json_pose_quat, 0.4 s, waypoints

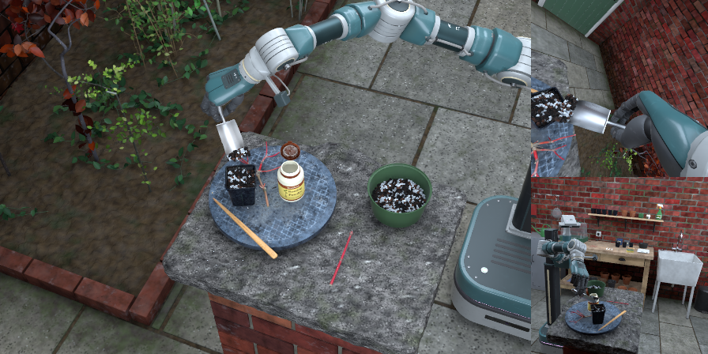R 475 -757 221, -12 -31 -94, 70 -70 14, 5, tips 16 35 124, 25 55 126, 6 56 125, -10 43 56, -22 42 51. Camera 1463 -123 1416, -55 -30 -78, -40 91 -7
{"arm": {"position": [0.475, -0.757, 0.221], "rotation": [0.125, 0.914, 0.367, -0.118], "gripper": 0.005, "thumb": [0.016, 0.035, 0.124], "index": [0.025, 0.055, 0.126], "middle": [0.006, 0.056, 0.125], "ring": [-0.010, 0.043, 0.056], "little": [-0.022, 0.042, 0.051]}}

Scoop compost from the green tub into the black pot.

{"arm": {"position": [0.477, -0.756, 0.220], "rotation": [0.129, 0.912, 0.367, -0.132], "gripper": 0.000, "thumb": [0.019, 0.052, 0.118], "index": [0.022, 0.045, 0.122], "middle": [0.006, 0.049, 0.121], "ring": [-0.010, 0.043, 0.055], "little": [-0.021, 0.041, 0.052]}}
